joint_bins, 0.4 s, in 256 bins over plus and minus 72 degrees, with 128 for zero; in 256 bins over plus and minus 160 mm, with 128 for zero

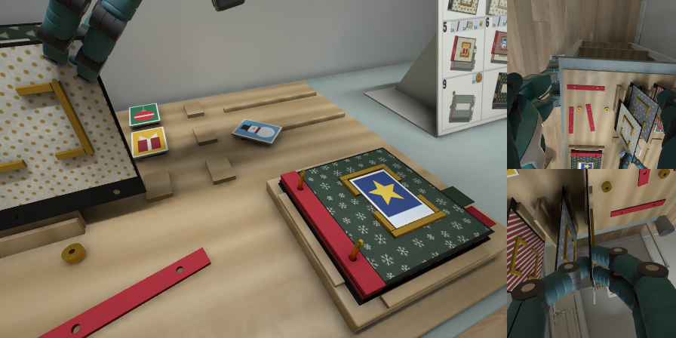R joints 62 38 -40 98 95 -74 -114, 435 24 182, -12 70 -70, -98 3 19, 0, tips 0 -7 145, 12 6 146, -12 6 146. L joints 107 106 -68 125 -59 102 47, 289 343 354, 1 0 -100, 100 0 1, 126, tips 0 75 145, 12 -74 147, -12 -74 147. Torso joints 482. Base. Head -22 42. Camera 186 -31 244, 69 -28 -67, -37 -93 0

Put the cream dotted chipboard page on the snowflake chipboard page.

117 148 142 136 143 120 119 1 128 128 128 128 128 128 128 128 128 128 128 128 128 128 128 128 255 128 128 128 128 128 128 128 128 128 128 128 128 128 128 128
